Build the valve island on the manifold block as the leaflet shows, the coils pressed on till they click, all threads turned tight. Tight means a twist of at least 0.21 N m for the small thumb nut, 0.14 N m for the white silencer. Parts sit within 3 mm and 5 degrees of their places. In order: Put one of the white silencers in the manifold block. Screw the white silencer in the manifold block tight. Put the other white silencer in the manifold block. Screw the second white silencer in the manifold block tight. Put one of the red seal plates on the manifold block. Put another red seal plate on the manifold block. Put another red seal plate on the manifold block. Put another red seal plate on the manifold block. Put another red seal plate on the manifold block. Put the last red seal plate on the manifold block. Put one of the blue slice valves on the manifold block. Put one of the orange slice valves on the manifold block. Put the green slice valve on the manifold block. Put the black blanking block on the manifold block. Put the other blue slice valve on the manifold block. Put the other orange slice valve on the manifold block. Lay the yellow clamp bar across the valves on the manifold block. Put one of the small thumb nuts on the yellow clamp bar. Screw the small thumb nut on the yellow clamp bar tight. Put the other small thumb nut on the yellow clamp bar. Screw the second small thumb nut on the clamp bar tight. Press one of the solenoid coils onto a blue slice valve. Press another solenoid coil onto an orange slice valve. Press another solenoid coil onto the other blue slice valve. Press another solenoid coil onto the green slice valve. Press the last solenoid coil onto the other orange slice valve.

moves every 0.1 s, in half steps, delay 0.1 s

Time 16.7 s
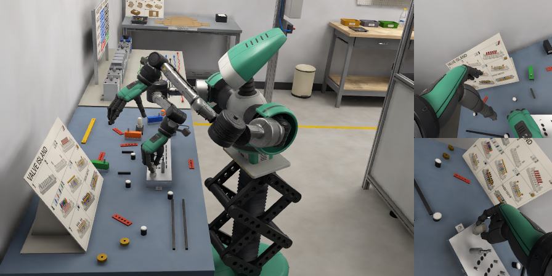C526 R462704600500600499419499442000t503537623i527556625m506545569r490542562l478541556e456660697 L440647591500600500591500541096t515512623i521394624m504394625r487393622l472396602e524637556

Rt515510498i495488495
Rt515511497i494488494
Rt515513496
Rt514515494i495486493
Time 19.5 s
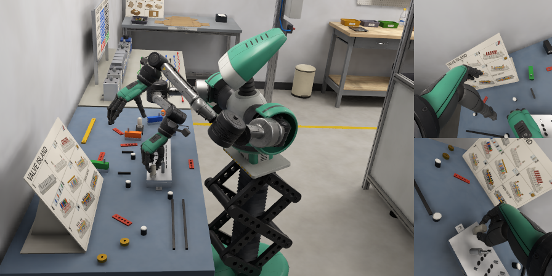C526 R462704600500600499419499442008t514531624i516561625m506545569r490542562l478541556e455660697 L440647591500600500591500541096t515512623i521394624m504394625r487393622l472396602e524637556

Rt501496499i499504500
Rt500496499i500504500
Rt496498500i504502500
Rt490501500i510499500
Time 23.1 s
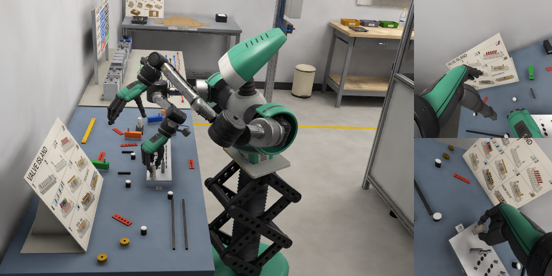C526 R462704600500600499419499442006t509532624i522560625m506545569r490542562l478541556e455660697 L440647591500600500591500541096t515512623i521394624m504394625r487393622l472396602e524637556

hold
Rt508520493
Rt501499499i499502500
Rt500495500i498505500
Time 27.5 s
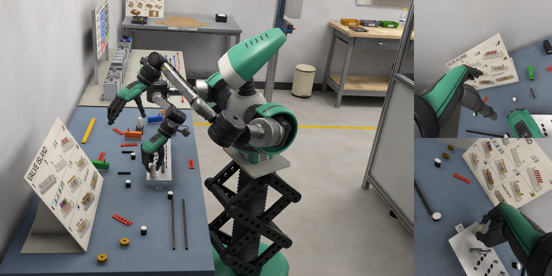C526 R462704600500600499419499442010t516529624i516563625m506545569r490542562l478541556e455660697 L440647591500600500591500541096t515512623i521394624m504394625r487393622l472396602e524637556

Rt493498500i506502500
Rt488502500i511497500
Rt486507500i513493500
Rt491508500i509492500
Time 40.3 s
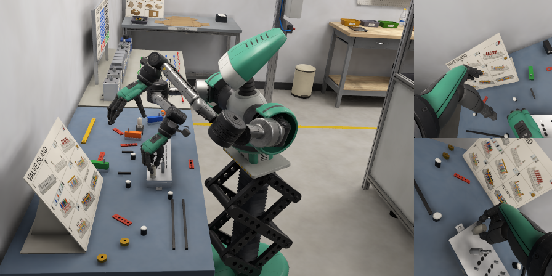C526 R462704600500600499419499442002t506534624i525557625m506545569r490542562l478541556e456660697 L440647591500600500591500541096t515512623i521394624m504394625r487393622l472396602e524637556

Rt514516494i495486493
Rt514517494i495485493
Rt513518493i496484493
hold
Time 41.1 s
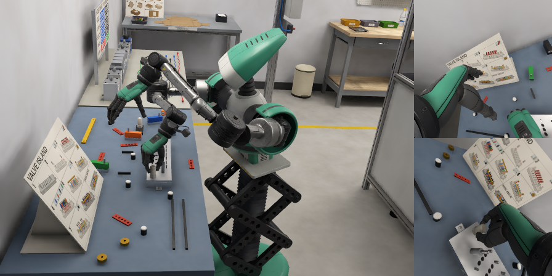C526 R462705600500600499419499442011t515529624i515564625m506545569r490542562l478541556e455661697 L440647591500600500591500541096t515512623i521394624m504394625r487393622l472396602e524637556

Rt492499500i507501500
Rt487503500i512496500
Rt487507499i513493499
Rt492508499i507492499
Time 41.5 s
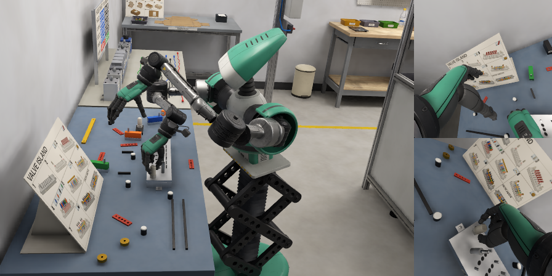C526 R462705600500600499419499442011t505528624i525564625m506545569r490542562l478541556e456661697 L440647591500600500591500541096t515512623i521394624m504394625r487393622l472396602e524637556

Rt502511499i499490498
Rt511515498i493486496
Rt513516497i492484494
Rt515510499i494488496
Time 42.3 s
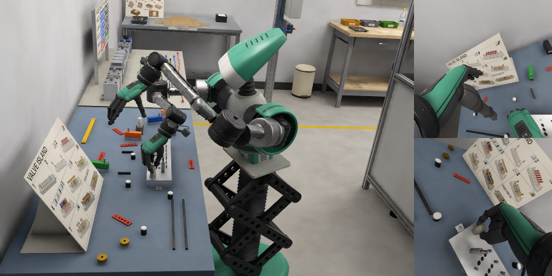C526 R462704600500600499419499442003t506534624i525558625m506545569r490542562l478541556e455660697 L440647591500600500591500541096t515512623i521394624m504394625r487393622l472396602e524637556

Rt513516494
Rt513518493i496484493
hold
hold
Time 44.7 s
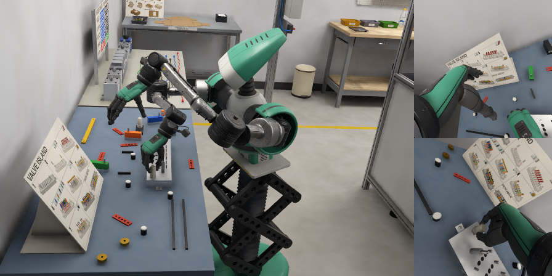C526 R462705600500600499419499442008t515531624i516561625m506545569r490542562l478541556e455661697 L440647591500600500591500541096t515512623i521394624m504394625r487393622l472396602e524637556

Rt500497499i499504500
Rt500496500i499504500
Rt497497500i502503500
Rt491500500i508500500
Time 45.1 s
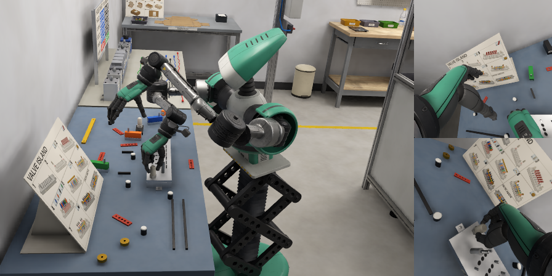C526 R462705600500600499419499442013t516527624i515565625m506545569r490542562l478541556e455661697 L440647591500600500591500541096t515512623i521394624m504394625r487393622l472396602e524637556

Rt486504500i512496500
Rt487507500i512493500
Rt494509499i506492499
Rt504512499i498489498
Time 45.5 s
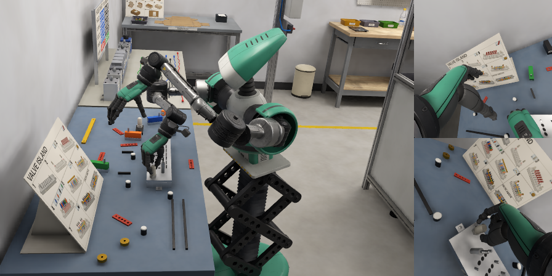C526 R462705600500600499419499442007t501531624i529561625m506545569r490542562l478541556e456661697 L440647591500600500591500541096t515512623i521394624m504394625r487393622l472396602e525637556

Rt512515498i493485495
Rt513515497i492484494
R500500500t515510498i494489495
hold
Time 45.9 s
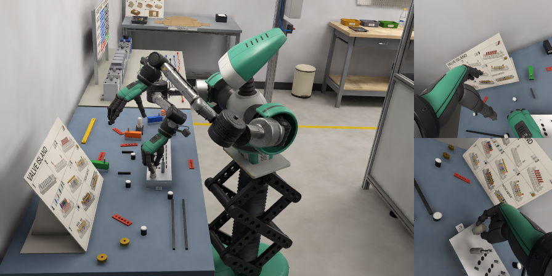C526 R462705600500600499419499442000t503536624i527555625m506545569r490542562l478541556e456661697 L440647591500600500591500541096t515512623i521394624m504394625r487393622l472396602e524637556

Rt515512496i494488494
hold
Rt514515494i494486493
Rt513517494
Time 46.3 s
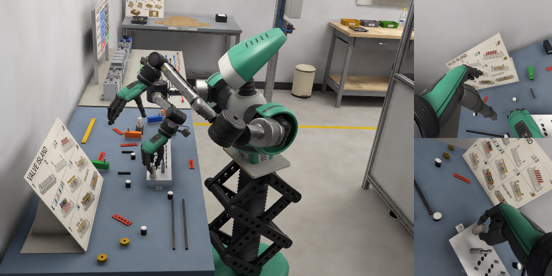C526 R462705600500600499419499442005t508533624i523559625m506545569r490542562l478541556e455661697 L440647591500600500591500541096t515512623i521394624m504394625r487393622l472396602e524637556

Rt512518493i497484493
hold
hold
Rt504498500i497503500
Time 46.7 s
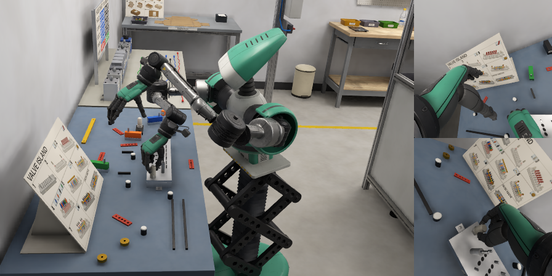C526 R462705600500600499419499442007t512531624i517561625m506545569r490542562l478541556e455661697 L440647591500600500591500541096t515512623i521394624m504394625r487393622l472396602e524637556

Rt504495500i497506500
Rt503496500i499505500
Rt496498500i506502500
Rt488503500i511497500
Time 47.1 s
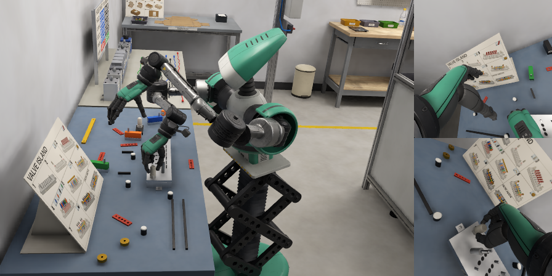C526 R462705600500600499419499442014t515527624i516566625m506545569r490542562l478541556e455661697 L440647591500600500591500541096t515512623i521394624m504394625r487393622l472396602e524637556

Rt486506500i513494500
Rt491508500i509492500
Rt500510499i501490498
Rt510514498i494486496
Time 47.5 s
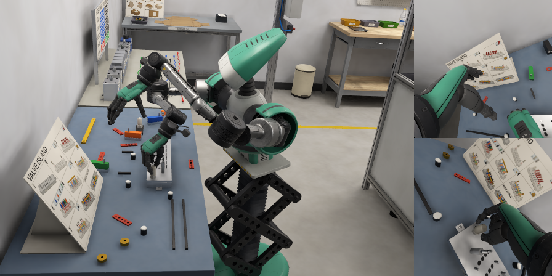C526 R462705600500600499419499442004t501533624i530559625m506545569r490542562l478541556e456661697 L440647591500600500591500541096t515512623i521394624m504394625r487393622l472396602e524637556

Rt513516497i491484494
Rt514510499i493488496
Rt514510498i494488495
Rt515511497i495488495
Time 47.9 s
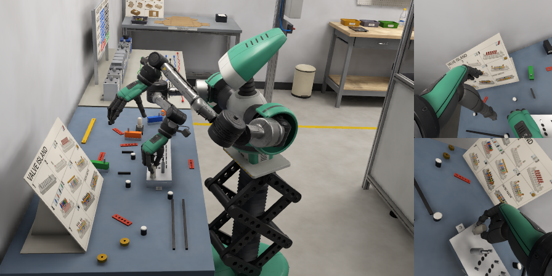C526 R462705600500600499419499442000t503536624i525556625m506545569r490542562l478541556e456661697 L440647591500600500591500541096t515512623i521394624m504394625r487393622l472396602e525637556

Rt516512496i495488494
Rt516513495i495487493
Rt517515494
hold
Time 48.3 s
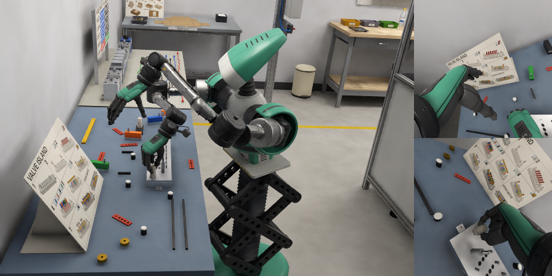C526 R462705599500600499419499441002t503534623i521558625m506545569r490542562l478541556e456661697 L440647591500600500591500541096t515512623i521394624m504394625r487393622l472396602e525637556

Ri497485494
Ri498485494
Rt513514496i499487495
Rt513505499i499497498
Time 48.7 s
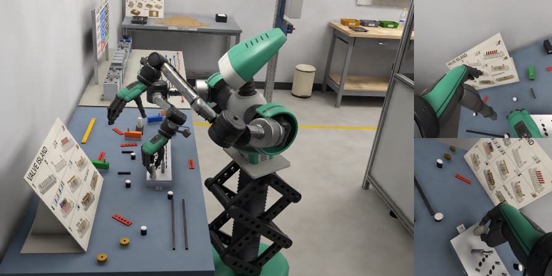C526 R462705599500600499419499441004t503533622i518559624m506545569r490542562l478541556e456661697 L440647591500600500591500541096t515512623i521394624m504394625r487393622l472396602e525637556

Rt513495501i497506500
Rt513494501i497507500
Rt508496500
Rt501498500i500502500
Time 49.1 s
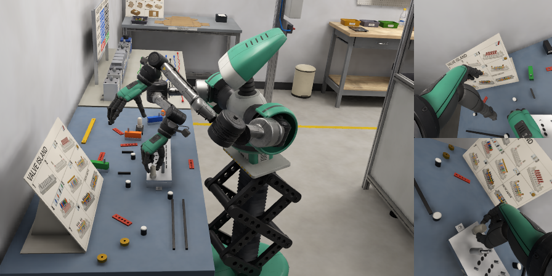C526 R462705600500600499419499442013t515527623i515565624m506545569r490542562l478541556e455661697 L440647592500600500591500541096t515512623i521394624m504394625r487393622l472396602e524637556

Rt499499500i501501500
Rt500500501i500501500
Rm500500501
Rt500501501i499501501m500499504r500500502l500500501
Rl500500502
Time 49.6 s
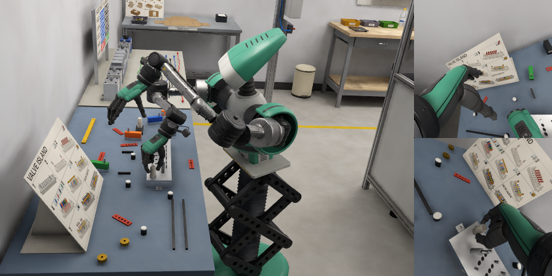C526 R462705600500600499419499442015t515526624i515567624m506545570r490542562l478541556e456661697 L440647591500600500591500541096t515512623i521394624m504394625r487393622l472396602e524637556

Rt500502500m500499503r500499503l501498503
R500500500501500499500t499505500i500495500
hold
R501500501t500504500i501494500
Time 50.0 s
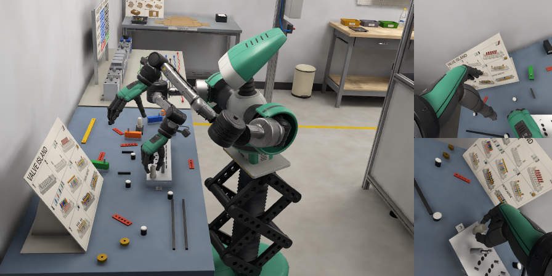C526 R462705600500600500419500442012t515529624i515567626m507543574r490541566l479539559e456661697 L440647591500600500591500541096t515512623i521394624m504394625r487393622l472396602e524637556

R501500501500502500500t500499500i501494500
Rt501509497i502490497
Rt503525491i504476490m500500497r500500497l500501498
Rt505537482i507465481l501500497
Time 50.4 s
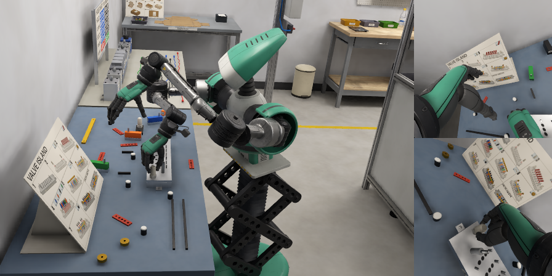C526 R462705600500600500418500442008t515530624i516563626m507543574r490540566l479539559e456661697 L440647591500600500591500541096t515512623i521394624m504394625r487393622l472396602e524637556

Rt505538481i507464480m500500497r500500497l501500497
Rt505538481i508463480m500500497r500500497l501500498
Rm500500497l500500498
Rm500500497r500500497l500500498
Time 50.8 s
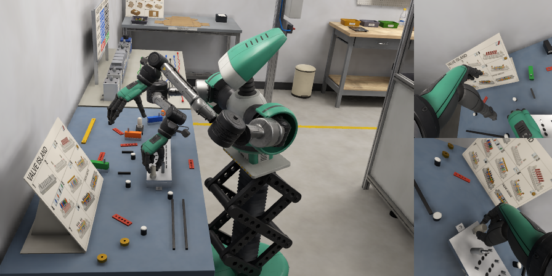C526 R462705600500600500418500442005t515533624i515562625m507544570r490540562l479539556e456661697 L440647591500600500591500541096t515512623i521394624m504394625r487393622l472396602e524637556

Rm500500497l500500498
Rm500500497r500500497l500501498
hold
R500500500500508500500m500500497r499501498l500501498
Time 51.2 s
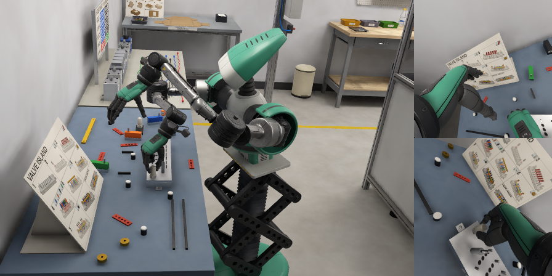C526 R462705600500600500418500442005t515533624i515562625m507544566r491540559l479539553e456661697 L440647591500600500591500541096t515512623i521394624m504394625r487393622l472396602e524637556

R500500500500522500500
R500500500501532501500
R500500500501534501500m500501499r500501499l500501499
R499498501500534500500
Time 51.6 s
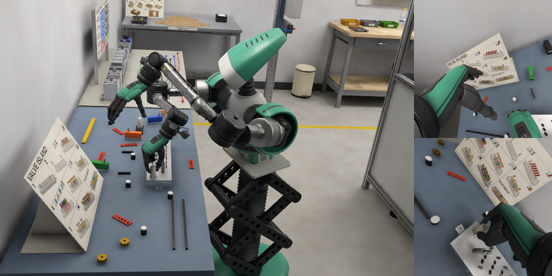C526 R462705600500600500411500454005t513533624i515562625m507544563r490541557l479540552e456661693 L440647591500600500591500541096t515512623i521394624m504394625r487393622l472396602e525637556

R499498504500534500500
R499498504500534500500t511537482r500502499
R500498503501534501500
R500498503503536500500t514537481i507464480
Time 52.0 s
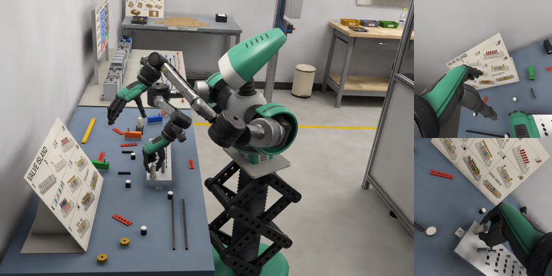C526 R462705599500600499403500476005t509533623i516561625m507545563r490542556l478541551e457661687 L440647591500600500591500541096t515512623i521394624m504394625r487393622l472396602e525637556

R499498504501536499500
R500498506500526500500t517538481
R500498506501514501500
Rt520538481
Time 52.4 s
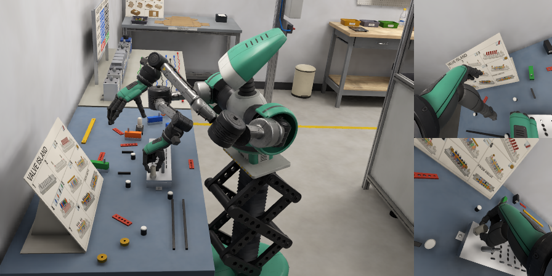C526 R462705599500600499400500498004t506533623i517560625m507545563r490543556l478541551e459662681 L440647591500600500591500541096t515512623i521394624m504394625r487393622l472396602e524637556

hold
R500498503500500500500
Rt521538480
hold
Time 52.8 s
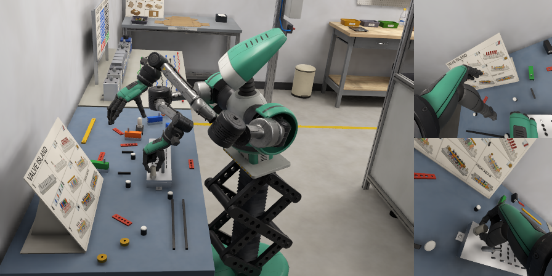C526 R462705599500600500400500500005t506533623i517560625m507545563r490543556l478541551e460662681 L440647591500600500591500541096t515512623i521394624m504394625r487393622l472396602e524637556

Rt522539480i506466481
hold
R501498501500500500500t523539479
hold
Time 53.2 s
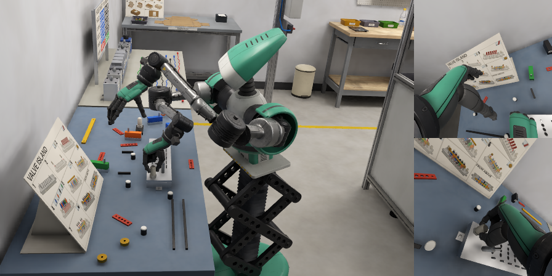C526 R462705599500600500400500500005t507533623i517560625m507545563r490543556l478541551e460662681 L440647591500600500591500541096t515512623i521394624m504394625r487393622l472396602e524637556

hold
hold
R501498501500500500500
hold
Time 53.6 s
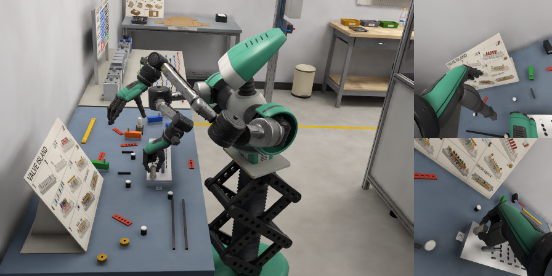C526 R462705599500600500400500499005t510533624i517561625m507545563r490543556l478541551e460662681 L440647591500600500591500541096t515512623i521394624m504394625r487393622l472396602e524637556

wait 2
Rt515531487i504474488
R500498503t506511497i501490497
R500498506501504499500t500499500i500501500e500488500
Rt500499500i500501500e500486500
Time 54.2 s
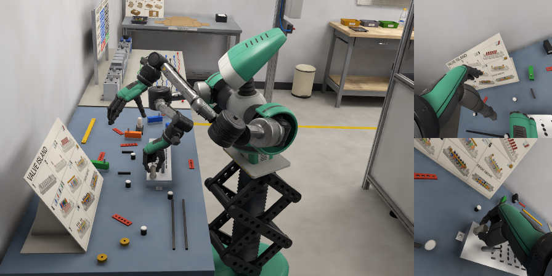C526 R462705599500600499400500499006t510532624i517561625m507545563r490543556l478541551e459662681 L440647591500600500591500541096t515512623i521394624m504394625r487393622l472396602e524637556

Rt500499500i499501500
Rt501498500i500501500
Rt501494500i499505500m500500502r500499501l500499501
Rt503490500i499510499m500499506r500499502l501498503
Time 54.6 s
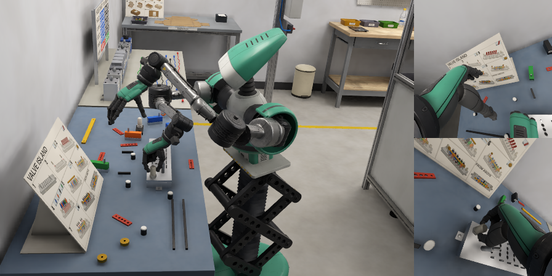C526 R462705600501600500400501500010t510529624i516564626m507545563r490543556l478541551e459660681 L440647591500600500591500541096t515512623i521394624m504394625r487393622l472396602e525637556

Rt504493500r500498506l501498505
Rt503497500i499503500m499500506r500499504
Rt502501500m499500506r500497504
Rr500498504l500500502
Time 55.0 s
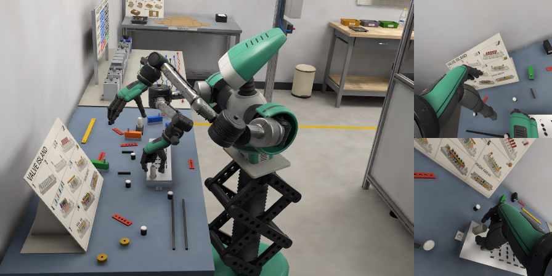C526 R462705600501600500400501500023t514521624i515573625m507544569r490541561l479539555e459660681 L440647591500600500591500541096t515512623i521394624m504394625r487393622l472396602e525637556

Re500486500
Ri500499500l500500502
R501494501m500500501r500501501l500500502e500476500
R501476501r500501501e500464503
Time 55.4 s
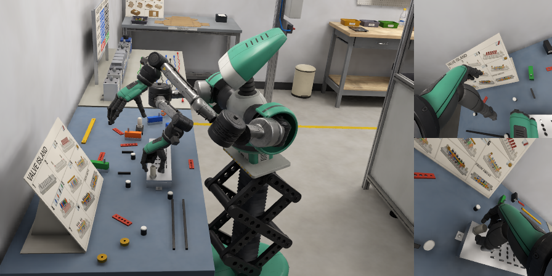C526 R462705600501600500400501500021t514522624i515572625m506544573r490539565l479539557e459659681 L440647591500600500591500541096t515512623i521394624m504394625r487393622l472396602e525637556

R499456501r500501501e503448503
R495450509e502444513
R490456520500498500500e500448524
R478474542500494500500e491456554
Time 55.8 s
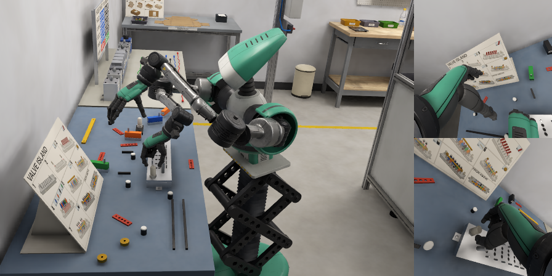C526 R462698600500600500400500500020t514522624i515572625m506543574r490540566l478539559e460649682 L440647591500600500591500541096t515512623i521394624m504394625r487393622l472396602e524637556

R462490568500492500500e483476584
R452500591500488500500e481496607
R447504606500486500500e486506628
R449504613500486500500
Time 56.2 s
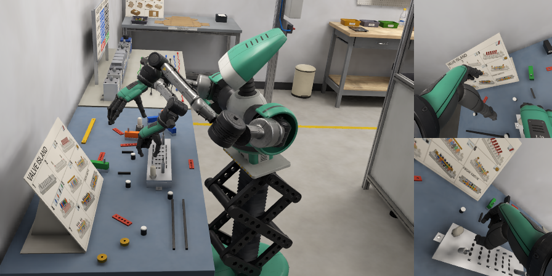C526 R455695613500600500400500494020t514522624i515572625m506543574r490540566l478539559e457644698 L440647591500600500591500541096t515512623i521394624m504394625r487393622l472396602e524637556

R452504616500486500500
R456504617500486500500
R459506617501486499500
R463506618501486499500
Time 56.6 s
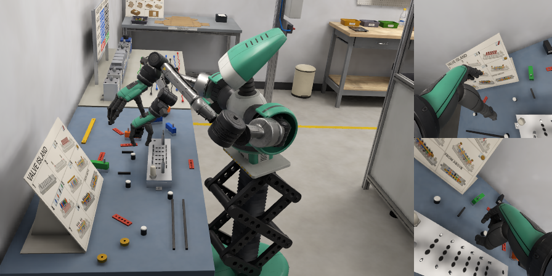C526 R444696638500600499401500484020t514522624i515572625m506543574r490540566l478539559e459648728 L440647591500600500591500541096t515512623i521394624m504394625r487393622l472396602e524637556

R465504619500486500500
R469504620500486500500
R473504622500486500500
R477506623500486500500
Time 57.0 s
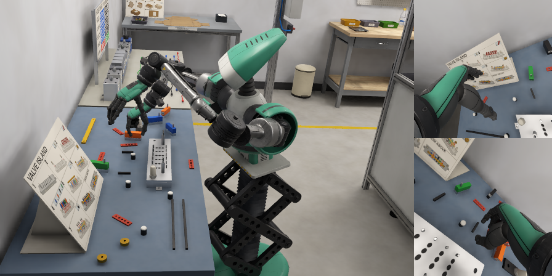C526 R437697663500600500404500473020t514522624i515572625m506543574r490540566l478539559e474654755 L440647591500600500591500541096t515512623i521394624m504394625r487393622l472396602e524637556

R480504623500486500500
R485504624500484500500
R487506624500486500500e612524553
R492506625500486500500e607528537
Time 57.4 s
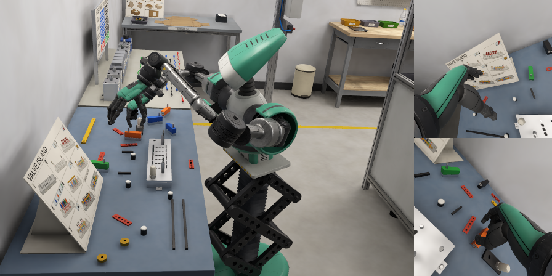C526 R433698689500600500407500463020t514522624i515572625m506543574r490540566l478539559e498660773 L440647591500600500591500541096t515512623i521394624m504394625r487393622l472396602e524637556

R494504622500486500500
R500504610500486500500
R502506596501488501500
R502512569501492501500
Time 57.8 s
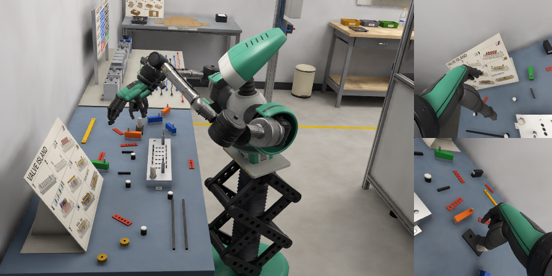C526 R432699715500600500411500454020t514522624i515572625m506543574r490540566l478539559e519664779 L440647591500600500591500541096t515512623i521394624m504394625r487393622l472396602e525637556

R501518541
R501514520501498499500
hold
hold
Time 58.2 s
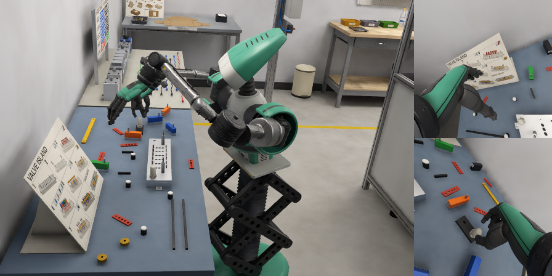C526 R432702726500600500413500450020t514522624i515572625m506543574r490540566l478539559e526665779 L440647591500600500591500541096t515512623i521394624m504394625r487393622l472396602e525637556

hold
hold
R497506506e504508501
R496514513
R496522510499500501500
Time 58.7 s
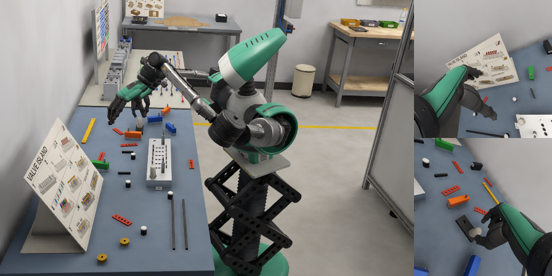C526 R432703726500600500413500450020t514522624i515572625m506543574r490540566l478539559e526666779 L440647591500600500591500541096t515512623i521394624m504394625r487393622l472396602e525637556

R500526503
R500526500
R500522500
R500516500
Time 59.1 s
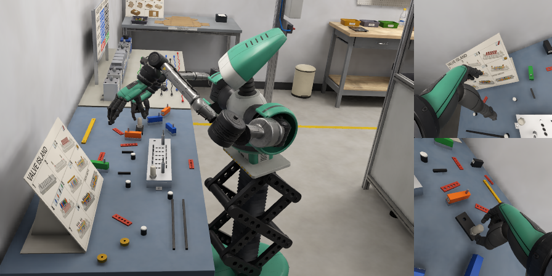C526 R432708727500600500413500450020t514522624i515572625m506543574r490540566l478539559e527666779 L440647591500600500591500541096t515512623i521394624m504394625r487393622l472396602e524637556

R501512501
hold
hold
hold
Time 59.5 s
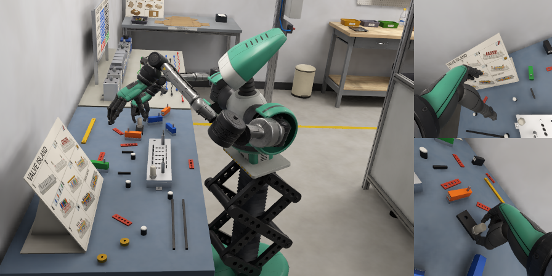C526 R432710727500600500413500450020t514522624i515572625m506543574r490540566l478539559e527666779 L440647591500600500591500541096t515512623i521394624m504394625r487393622l472396602e524637556

hold
Rt501502500i500497500
Rt501504500i500495500
Ri500495500
Rt500503500i500495500
Rt500503500i500495500
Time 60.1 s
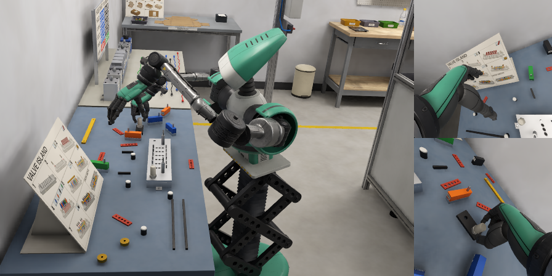C526 R432710727500600500413500450015t515526624i515568626m506543574r490540566l478539559e527666779 L440647591500600500591500541096t515512623i521394624m504394625r487393622l472396602e524637556

Rt500503500i500495500
Rt500503500i500494500
Rt500503500i501494500
Rt500501500i500496499
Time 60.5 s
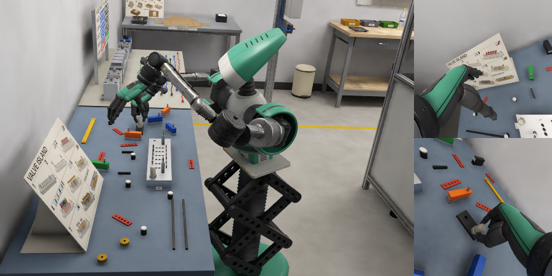C526 R432710727500600500413500450010t515528624i515563626m506543574r490540566l478539559e527666779 L440647591500600500591500541096t515512623i521394624m504394625r487393622l472396602e524637556

Rt500508498i501491497m500500498r500500499l501500499
Rt501515495i502485494m500500497r500500497l501500497
Rt502517495i503484494m500500497
Rt502518495i503483494m500500497r500500497l501500497
